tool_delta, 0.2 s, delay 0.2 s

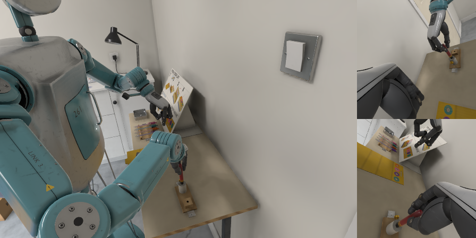R -37 500 561, 3 100 6, 30 -6 95, 4, tips 15 37 124, 24 56 125, 6 57 125. L -100 430 777, 6 100 -4, -88 8 47, 0, tips 21 -44 80, 17 -48 124, 6 -44 74. Base. Camera 1353, -4 47 88, 100 8 0

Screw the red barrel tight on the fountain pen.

R500502501500493598496t501508497i499495498m500496498 L500500500t500500500i500500500m500500500 B500500500
